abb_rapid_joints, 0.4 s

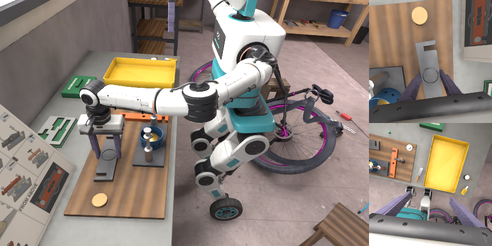R joints 140 38 -100 106 -46 100 -111, 336 -150 322, 0 0 -100, 0 -100 0, 128. L joints 93 47 -102 70 -84 82 -68, 556 360 27, -1 0 -100, 100 0 -1, 60. Torso joints 295. Base. Camera 364 910 656, -9 -75 -65, -100 6 7
T_ROB_R: MoveAbsJ [140.3,38.1,-99.7,106.1,-46.1,100.3,-111.3], vmax, fine, tool0;
T_ROB_R: g_MoveTo 128.0;
T_ROB_L: MoveAbsJ [93.3,47.0,-102.3,70.0,-84.3,82.0,-67.7], vmax, fine, tool0;
T_ROB_L: g_MoveTo 59.8;
Set_torso [294.6];
Set_base [0.0,0.0,0.0];

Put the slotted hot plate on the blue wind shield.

T_ROB_R: MoveAbsJ [140.4,38.3,-99.7,106.3,-46.0,100.3,-111.2], vmax, fine, tool0;
T_ROB_L: MoveAbsJ [94.6,47.1,-101.8,70.3,-84.1,83.3,-67.6], vmax, fine, tool0;
T_ROB_L: g_MoveTo 47.9;
